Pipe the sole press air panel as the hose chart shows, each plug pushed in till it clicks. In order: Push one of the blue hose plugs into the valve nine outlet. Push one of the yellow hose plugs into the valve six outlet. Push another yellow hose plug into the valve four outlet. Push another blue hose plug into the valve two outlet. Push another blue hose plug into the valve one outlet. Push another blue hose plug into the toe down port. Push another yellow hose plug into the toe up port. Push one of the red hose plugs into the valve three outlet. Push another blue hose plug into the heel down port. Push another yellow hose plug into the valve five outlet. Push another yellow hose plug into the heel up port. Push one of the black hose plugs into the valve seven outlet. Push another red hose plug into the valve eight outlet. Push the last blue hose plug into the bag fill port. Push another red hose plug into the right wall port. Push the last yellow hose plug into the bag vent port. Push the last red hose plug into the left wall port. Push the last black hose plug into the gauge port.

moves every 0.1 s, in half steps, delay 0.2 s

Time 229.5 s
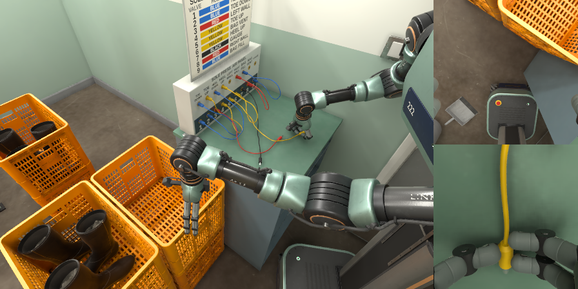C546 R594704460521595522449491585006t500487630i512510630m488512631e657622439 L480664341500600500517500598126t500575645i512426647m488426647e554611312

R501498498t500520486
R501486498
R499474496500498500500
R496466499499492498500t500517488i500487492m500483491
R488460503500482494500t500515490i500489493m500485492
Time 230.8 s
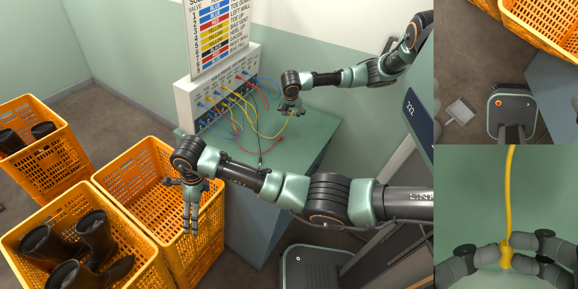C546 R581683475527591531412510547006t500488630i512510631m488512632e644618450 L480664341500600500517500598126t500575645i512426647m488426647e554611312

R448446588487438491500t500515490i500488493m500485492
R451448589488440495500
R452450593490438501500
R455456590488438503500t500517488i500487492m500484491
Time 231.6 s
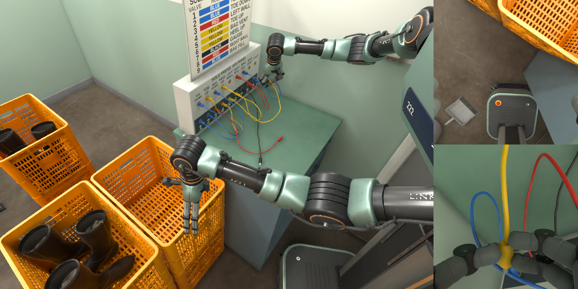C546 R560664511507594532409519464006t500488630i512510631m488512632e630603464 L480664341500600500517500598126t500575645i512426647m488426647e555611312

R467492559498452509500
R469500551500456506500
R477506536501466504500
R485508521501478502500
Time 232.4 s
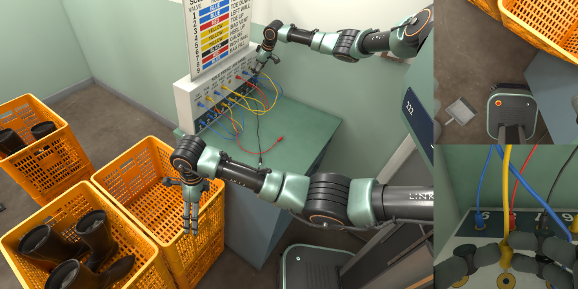C546 R547662532483595525439510421006t500488630i512510631m488512632e618601465 L480664341500600500517500598126t500575645i512426647m488426647e555611312

hold
hold
hold
L501502498
R501494498e499508502 L503510497e496508499
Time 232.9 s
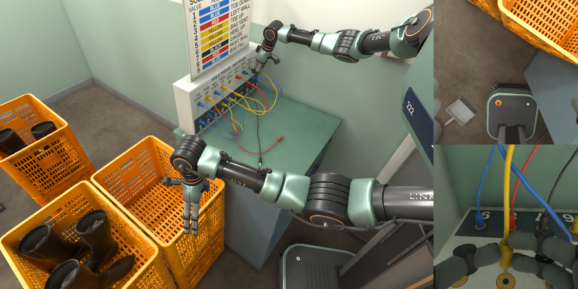C546 R548662532484595525439511421006t500487630i512510631m488511632e618601465 L480664341500600500517500598126t500575645i512426647m488426647e555611312

Re502516506 L503520497e496522499
Re502522508 L503528497e496530501
Re502522508 L501532498e496532501
Re503522510 L501536498e496534499
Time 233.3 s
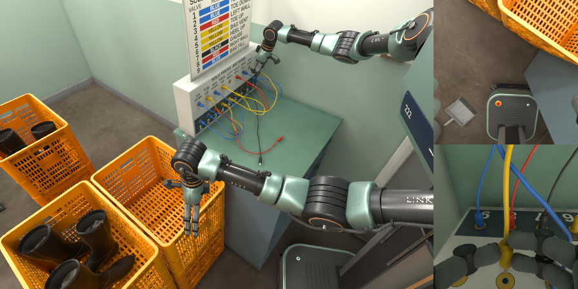C546 R547662532483595526439511421006t500487630i512510631m488511632e619602466 L480668341500600500517500598126t500575645i512426647m488426647e555614312

R503496497e504524507 L501536498e496534499
Re502524508 L503534497e496534501
R503498497e500522506 L503530497e496530501
Re497518505 L503524497e496522501
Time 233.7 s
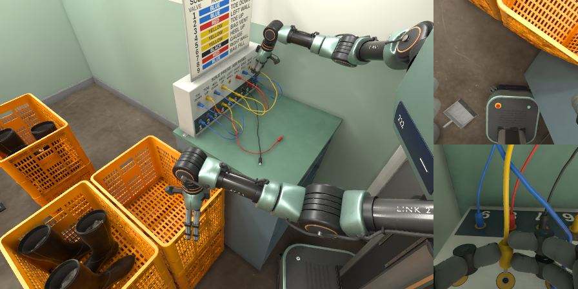C546 R547662532484595526439511421006t500487630i512510631m488511632e620607468 L480675341500600500517500598126t500575645i512426647m488426647e555621312

L501514498e496512501
hold
hold
hold
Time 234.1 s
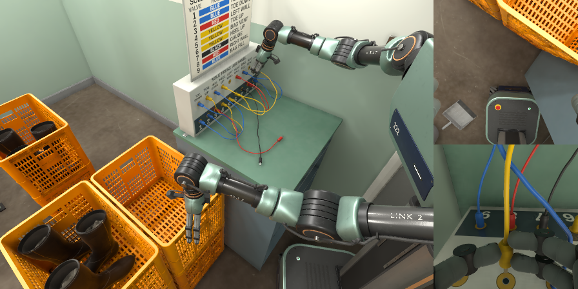C546 R547662532484595526439511421006t500487630i512510631m488511632e621610469 L480680341500600500517500598126t500575645i512426647m488426647e555627312

R497492503500498500500
R490488509498496499500
R488492508
R489498505499498498500
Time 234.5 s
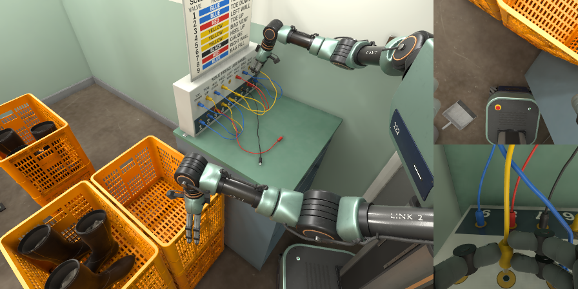C546 R547661533483595525440510421006t500487630i512510631m488511632e620610469 L480680341500600500517500598126t500575645i512426647m488426647e555627312

R493502504
R495502504
R495502504
R493498506
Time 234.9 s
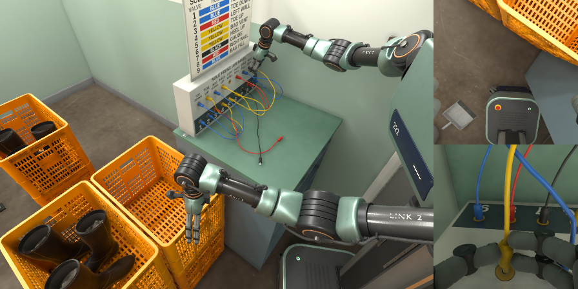C546 R544662535484596524441510420006t500487630i512510631m488511632e613611467 L480680341500600500517500598126t500575645i512426647m488426647e555627312

R492496509
R488496508
R486496510t500517488i500487491m500483490
R484498511t500519486i500485490m500482489
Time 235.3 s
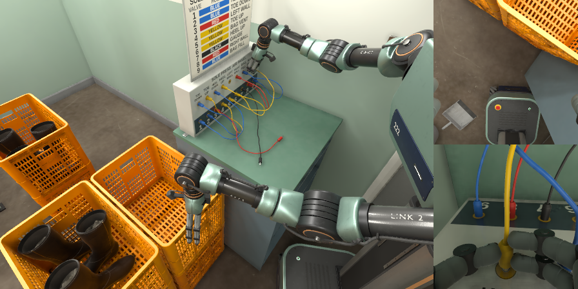C546 R543662536484596524441510420006t500488630i512510631m488511632e609611466 L480680341500600500517500598126t500575645i512426647m488426647e555627312

R484496511t500521485i500484489m500480488
R482496511
hold
R489496505m500480487
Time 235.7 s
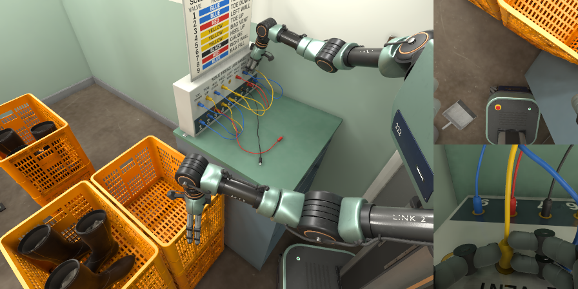C546 R541662538485596524441510420006t500488630i512510631m488512632e604609465 L481680341500600500517500598126t500575645i512426647m488426647e554627312

hold
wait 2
R494496502t500518486i500485490m500482488
R501496498t500509492i500493494m500491493
R507496494t500498498i500503498m500501497
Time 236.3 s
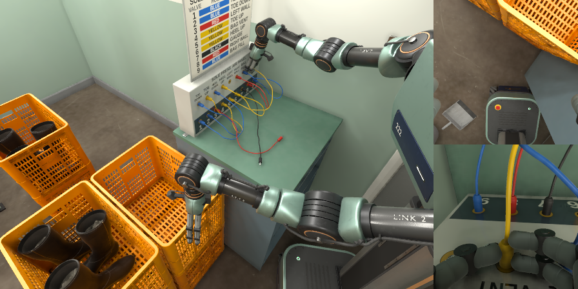C546 R541662538485596524441511420006t500488630i512510631m488512632e602609465 L481680341500600500517500598126t500575645i512426647m488426647e554626312

R511494488t500494500i500507499m500505498
R516484483t500494500i500508500m500506499
R519474480t500494501i500506501
R519468480500506500500t500498500i500502500
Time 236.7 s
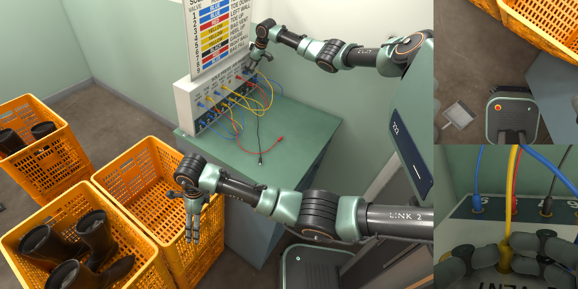C546 R541662538484596524441511420009t500486629i512512630m488512630e607610466 L480680341500600500517500599126t500575645i512426647m488426647e554627312

R516474477498512501500m500501500
R512482457498524499500t500501500i500499500
R513490432498534494500
R514500406500540492500
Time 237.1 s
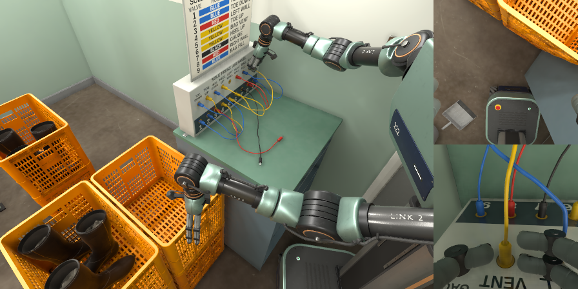C546 R544657534485596525438510422019t500481629i512517630m488517630e614610468 L480680341500600500517500598126t500575645i512426647m488426647e555627312

R516512391500542492500
R518526384500544494500
R520534382500546494500
R524542381503548497500
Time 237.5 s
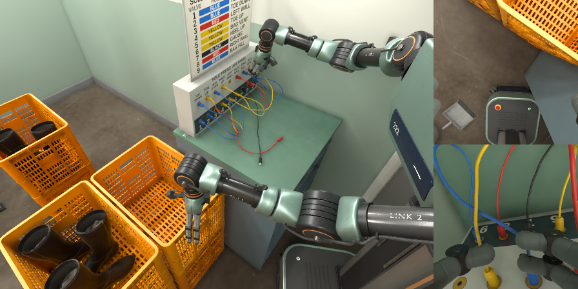C546 R547658517496596527421514441018t500482630i512517630m488517630e621613468 L480680341500600500517500598126t500575645i512426647m488426647e555627312

R526546380504550501500
R530550381506552505500
R532550382505554509500
R536552387506554513500
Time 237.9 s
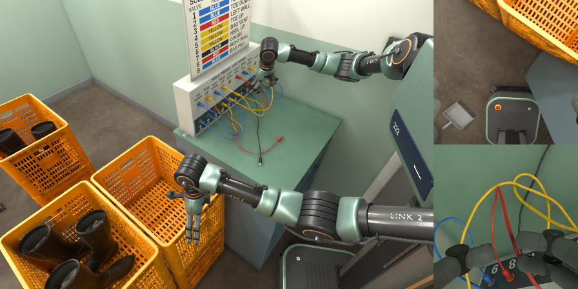C546 R551666494507595529406516470018t500482630i512517630m488517630e625622462 L480680341500600500517500598126t500575645i512426647m488426647e555627312

R538556387506558515500
R540558393508560519500
R540560401506560521500
R539564412504558520500
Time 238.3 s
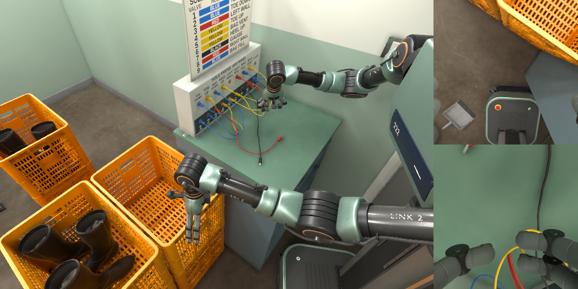C546 R558678470511595530401508509018t500482630i512517630m488517630e631635451 L480680341500600500517500598126t500575645i512426647m488426647e555627312

R536564425504556520500
R524548453502540514500
R512530476500524508500
R504514493501510502500
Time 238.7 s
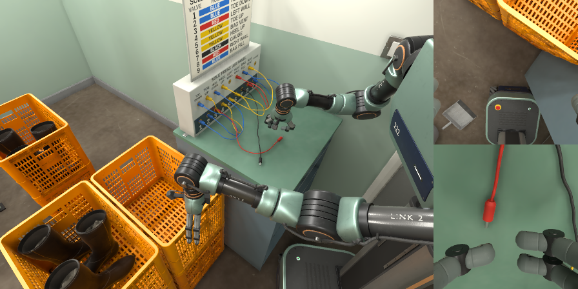C546 R566691452509595529412494548018t500482630i512517630m488517630e639646435 L480680341500600500517500598126t500575645i512426647m488426647e555627312

hold
hold
R502496499
R502498499
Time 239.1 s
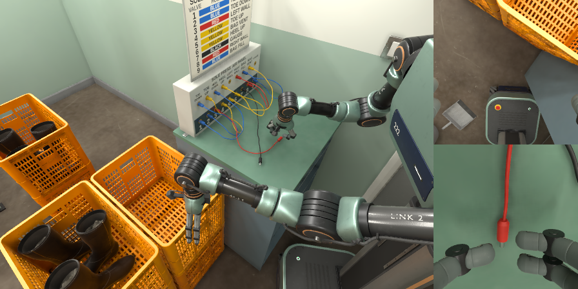C546 R567695449510595529419491557018t500482630i512517630m488517630e641648430 L480680341500600500517500598126t500575645i512426647m488426647e554627312

R501514502500502500500
R499530504
R499536502
R500532500500500500500
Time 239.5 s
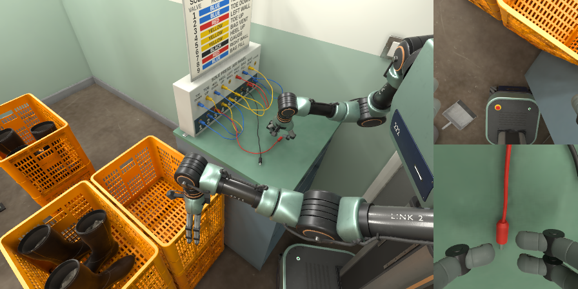C546 R567697450510595529419491558018t500482630i512517630m488517630e641648430 L480680341500600500517500598126t500575645i512426647m488426647e554627312

R501524498
R501516498
hold
hold
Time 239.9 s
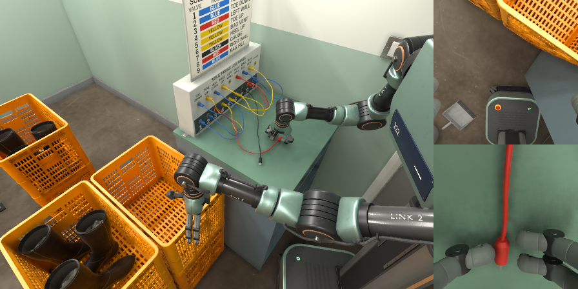C546 R567704450510595528419491558018t500482630i512517630m488517630e640650427 L480680341500600500517500598126t500575645i512426647m488426647e554627312

hold
Ri500501501
hold
R502500499
hold
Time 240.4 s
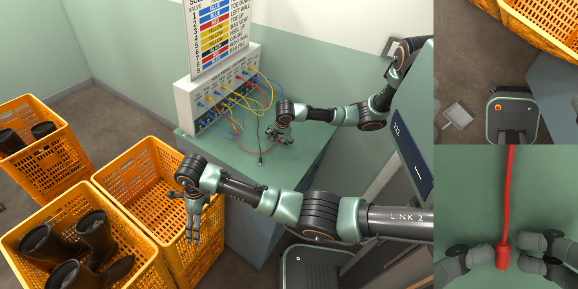C546 R567704450510595529419491558018t500482630i512517630m488517630e640650426 L480680341500600500517500598126t500575645i512426647m488426647e554627312

hold
hold
Rt500504500i500497501m500496500
Rt500505500i500496501
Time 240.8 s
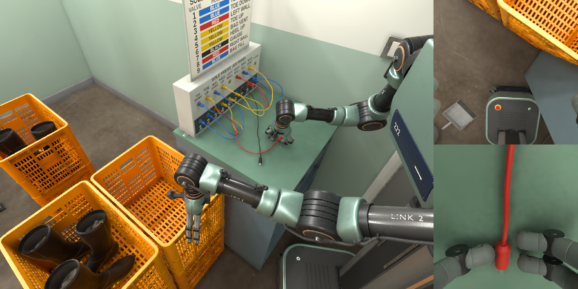C546 R567705450510595529419491558018t500482630i512516630m488517630e640650427 L480680341500600500517500598126t500575645i512426647m488426647e554627312

Rm500495501
Rt500504500i500496500m500495500
Rt500503500i500496501m500495500
Rt500498500i500496501m500497500
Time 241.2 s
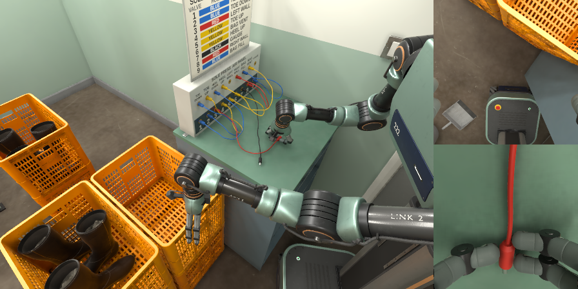C546 R566704451510595529419491558010t500486630i512513630m488513631e640650427 L480680341500600500517500598126t500575645i512426647m488426647e554627312

Rt500502498i500498499m500497498
Rt500511493i500492496m500491495
Rt500518488i500487492m500486491
Rt500519487i500486492m500484490
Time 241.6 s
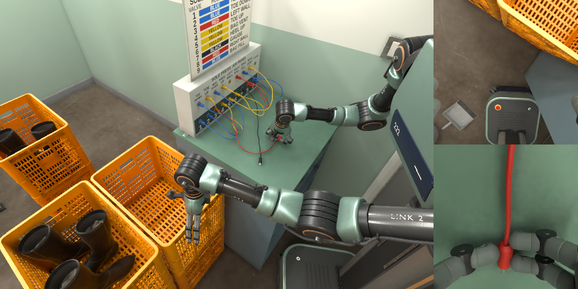C546 R566704451510595529419491558008t500486629i512511630m488511631e640650427 L480680341500600500517500598126t500575645i512426647m488426647e554627312

R501498498t500517488i500487493m500484491
R501486496t500519486i500486492m500483490
R499472496500498500500
R495462497500492500500t500517489i500488493m500485491
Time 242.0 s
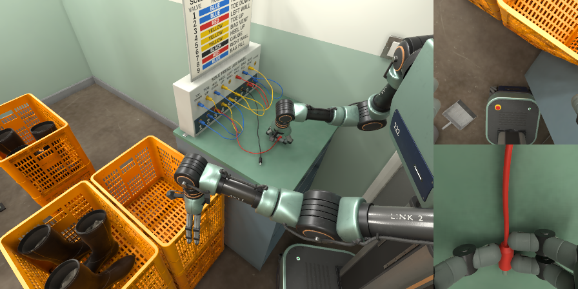C546 R567704450510595528419491558006t500488629i512510630m488511631e640650427 L480680341500600500517500598126t500575645i512426647m488426647e554627312

R492456502501484496500t500514490i500490494m500486492
R480438516504470493500
R464420533507456488500i500489494
R454414549508446485500
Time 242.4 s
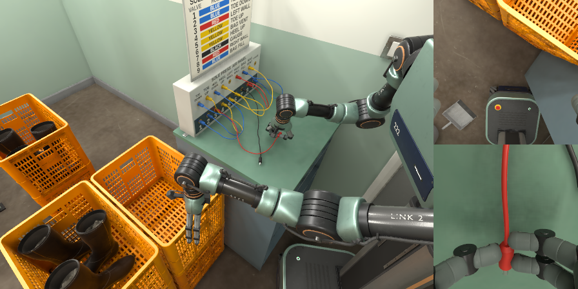C546 R565697451510595529414493551006t500488630i512510630m488512631e639649429 L480680341500600500517500598126t500575645i512426647m488426647e554627312

R446418559508442483500
R446426566506444484500
R445432568504444484500
R443438571502444487500
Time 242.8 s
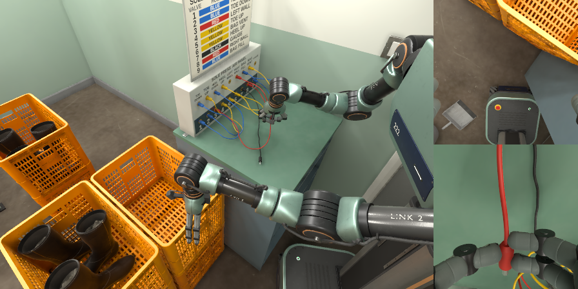C546 R555680462507593537401501516006t500488630i512510630m488512631e630646437 L480680341500600500517500598126t500575645i512426647m488426647e554627312

R440442572499442490500
R440450572497442490500
R438456574495440491500
R440466572494442493500t500515490m500485492
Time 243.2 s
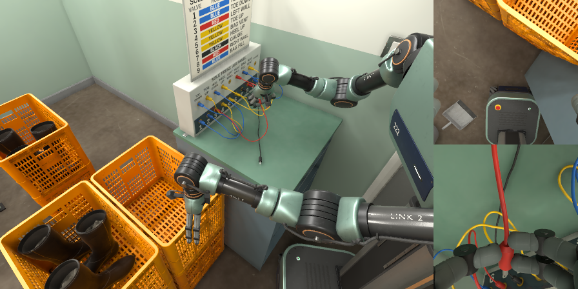C546 R542668477500592539403510476006t500488630i512510630m488512631e620638447 L480680341500600500517500598126t500575645i512426647m488426647e555627312

R439472570493444496500t500517488i500487492m500484491
R443480562493448498500t500519486i500486491m500482489
R447488555494450500500t500520485i500485490
R460498541496462499500m500481488
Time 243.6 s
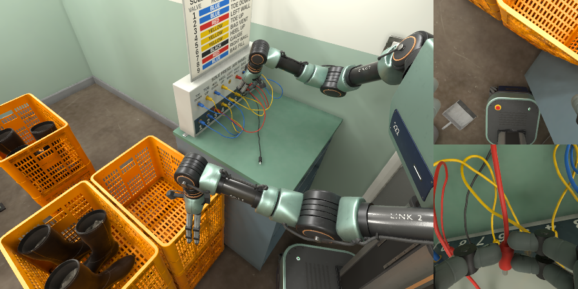C546 R529662492490594531421512440005t500488630i512510630m488512631e611630453 L480680341500600500517500598126t500575645i512426647m488426647e555627312

R472502525498474501500
R486502510500486500500
R496498501t500517488i500487492m500484490
Rt500514490i500489494m500486492
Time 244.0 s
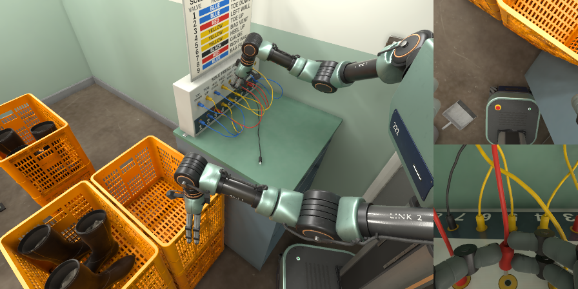C546 R521662500484595525438510422005t500488630i512510630m488512631e603625455 L480680341500600500517500598126t500575645i512426647m488426647e555627312

hold
hold
hold
R497492503497494497500
R490488509493488492500
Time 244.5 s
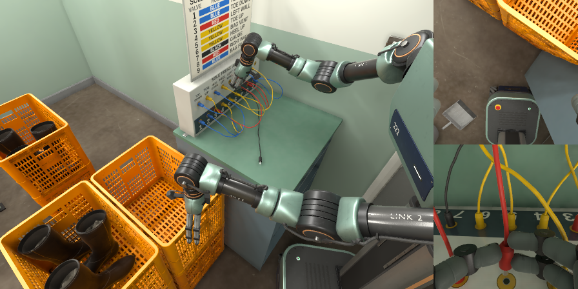C546 R521662500484595525439510421005t500488630i512510630m488512632e602625454 L480680341500600500517500598126t500575645i512426647m488426647e555627312

R488490510
R492498507
R495502504
R495502504
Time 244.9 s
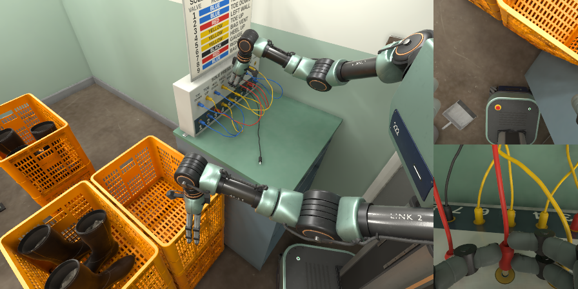C546 R519661502486597521444510418005t500488630i512510630m488512632e597623454 L480680341500600500517500598126t500575645i512426647m488426647e555627312

R495500506
R492498507
R490496507
R488496508t500515490i500488493m500485492
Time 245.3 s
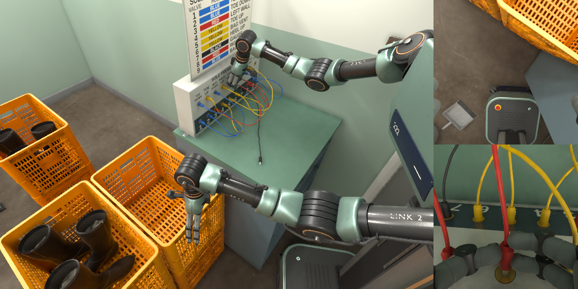C546 R517662503486597521444510418005t500488630i512510630m488512632e595622453 L480680341500600500517500598126t500575645i512426647m488426647e555627312

R486496510t500517488i500487492m500483490
R484498511t500519486i500485491m500482489
R483496513t500520485i500485490m500481488
R483496513
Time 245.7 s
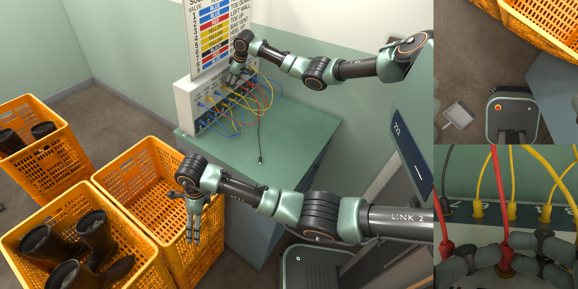C546 R516663505487597521444510418005t500488630i512510631m488512632e591620452 L480680341500600500517500598126t500575645i512426647m488426647e555627312

R485496513
hold
hold
hold
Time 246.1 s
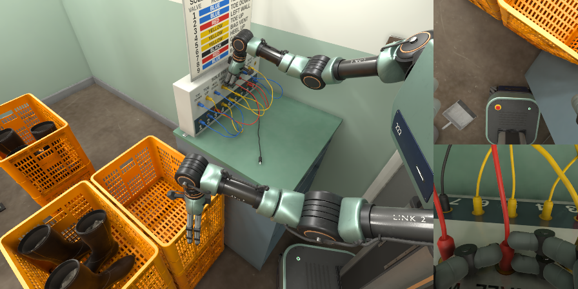C546 R515663505487597521444510418005t500488630i512510631m488512632e589619452 L481680341500600500517500598126t500575645i512426647m488426647e554627312

R495496504t500517487i500486491m500483490
R499496498t500509493i500494495m500491494
R507496494t500498499i500504499m500501498
R512494490t500494500i500507500m500505499
R516484485t500493501i500508501m500506500
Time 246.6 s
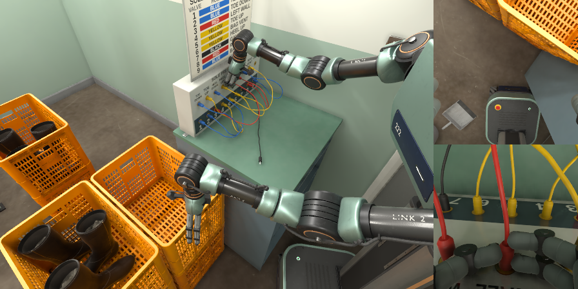C546 R515663505486597522444510418005t500488630i512510630m488512632e590619452 L480680341500600500517500598126t500575645i512426647m488426647e554626312

R517474480500498500500t500494500m500506500
R518470482498492501500t500498500i500502500m500502500
R517476478498484499500
R523478456496470499500
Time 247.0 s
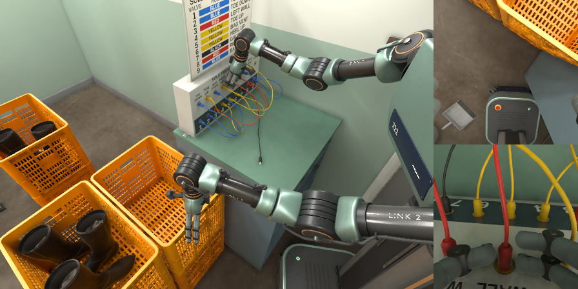C546 R516660503486597522444510418018t500482630i512517631m488517631e594621453 L480680341500600500517500599126t500575645i512426647m488426647e555627312

R529484429494454500500
R536494408492444502500
R538506395492440500500
R536518387492438500500
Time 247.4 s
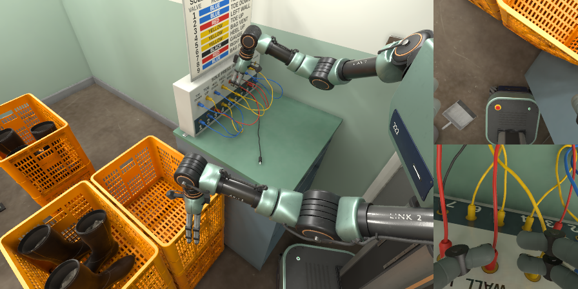C546 R520656495482597516461508408019t500482629i512517630m488517630e602623456 L480680341500600500517500598126t500575645i512426647m488426647e555627312

R532526389492440500500
R530536389492440500500
R532542387492440500500
R532546387490440501500
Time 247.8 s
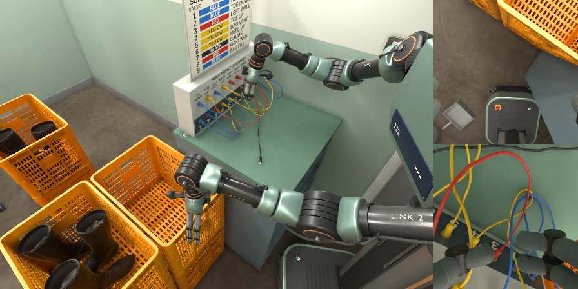C546 R527660473478597503503504400018t500482629i512517630m488517630e615626458 L480680341500600500517500598126t500575645i512426647m488426647e555627312

R533550391492440500500
R530554395491440498500
R529558398491440498500
R527564400491440498500
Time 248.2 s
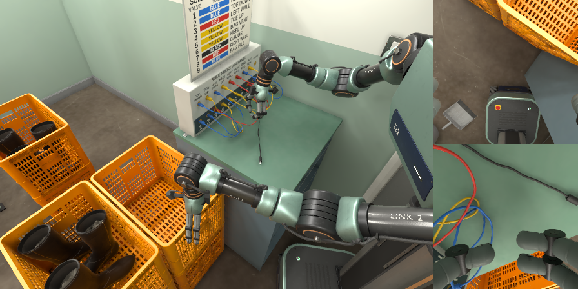C546 R533670450479597488544499410018t500482629i512517630m488517630e623633453 L480680341500600500517500598126t500575645i512426647m488426647e555627312

R525568407494440500500
R523570420494442500500
R520570432494444500500
R514556456496456499500
